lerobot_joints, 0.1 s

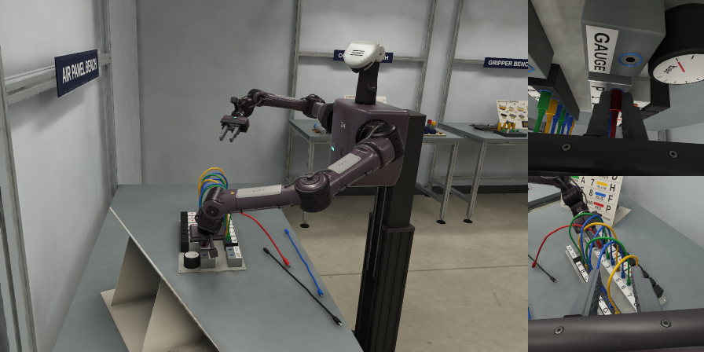R joints 108 95 -99 108 -46 41 -115, 496 -309 346, 44 76 -47, 87 -50 0, 33. L joints 65 26 -76 52 -58 22 27, 608 53 60, 4 -71 -70, 100 7 -1, 12. Torso joints 771. Base. Camera 705 1451 742, -20 -93 -30, -98 19 5
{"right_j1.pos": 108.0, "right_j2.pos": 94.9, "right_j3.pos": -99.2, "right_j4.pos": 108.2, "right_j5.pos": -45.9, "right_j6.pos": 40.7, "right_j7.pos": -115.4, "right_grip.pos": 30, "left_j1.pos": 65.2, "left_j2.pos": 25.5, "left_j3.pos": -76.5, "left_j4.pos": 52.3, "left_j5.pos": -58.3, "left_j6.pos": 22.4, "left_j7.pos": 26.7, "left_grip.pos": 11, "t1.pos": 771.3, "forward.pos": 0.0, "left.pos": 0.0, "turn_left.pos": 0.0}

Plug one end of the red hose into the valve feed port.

{"right_j1.pos": 108.0, "right_j2.pos": 94.5, "right_j3.pos": -99.2, "right_j4.pos": 107.9, "right_j5.pos": -45.8, "right_j6.pos": 40.8, "right_j7.pos": -115.3, "right_grip.pos": 30, "left_j1.pos": 65.0, "left_j2.pos": 24.4, "left_j3.pos": -77.4, "left_j4.pos": 50.3, "left_j5.pos": -57.9, "left_j6.pos": 22.5, "left_j7.pos": 26.0, "left_grip.pos": 0, "t1.pos": 770.8, "forward.pos": 0.1, "left.pos": -0.3, "turn_left.pos": 0.0}
